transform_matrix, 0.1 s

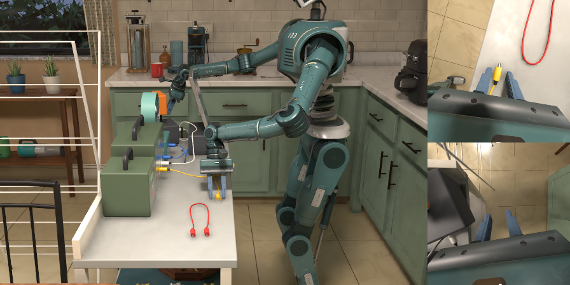R 638 -392 910, 41 -10 -91, 17 -97 18, 30. L 405 385 815, -3 42 -91, 100 7 0, 31. Base. Camera 417 1870 1494, 0 -95 -31, -100 0 0
right matrix: 0.897 0.171 0.407 0.638 0.228 -0.969 -0.096 -0.392 0.378 0.179 -0.908 0.910; gripper: 0.030
left matrix: -0.058 0.998 -0.032 0.405 0.905 0.066 0.420 0.385 0.422 -0.004 -0.907 0.815; gripper: 0.031
base: 0.000 0.000 0.000

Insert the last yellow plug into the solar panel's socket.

left matrix: -0.058 0.998 -0.033 0.405 0.905 0.066 0.420 0.385 0.421 -0.006 -0.907 0.812; gripper: 0.032
